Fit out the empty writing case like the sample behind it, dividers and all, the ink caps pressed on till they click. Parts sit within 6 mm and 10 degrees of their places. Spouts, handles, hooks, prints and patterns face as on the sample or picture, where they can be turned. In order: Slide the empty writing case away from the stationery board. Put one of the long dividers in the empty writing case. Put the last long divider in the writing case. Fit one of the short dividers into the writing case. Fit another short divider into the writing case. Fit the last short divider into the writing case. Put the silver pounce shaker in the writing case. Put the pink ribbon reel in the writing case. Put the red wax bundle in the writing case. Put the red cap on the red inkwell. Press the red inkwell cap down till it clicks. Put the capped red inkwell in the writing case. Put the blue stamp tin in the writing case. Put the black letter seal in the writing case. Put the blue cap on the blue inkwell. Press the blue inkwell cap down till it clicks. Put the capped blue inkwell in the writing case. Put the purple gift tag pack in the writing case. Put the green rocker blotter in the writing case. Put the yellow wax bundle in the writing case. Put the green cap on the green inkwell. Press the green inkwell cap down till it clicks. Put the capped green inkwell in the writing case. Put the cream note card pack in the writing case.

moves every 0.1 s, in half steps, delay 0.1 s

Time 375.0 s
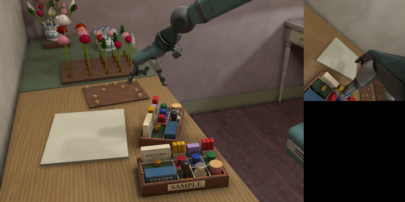C526 R495603499501598518401498515070t515488623i515601625m506543574e599518458

hold
hold
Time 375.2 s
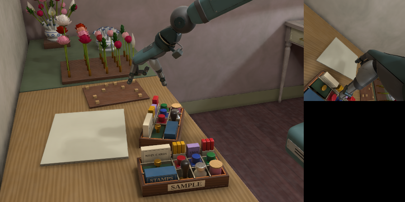C526 R495603499501598518401498515070t515488623i515601625m506543574e599518458

hold
hold
hold
hold
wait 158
done
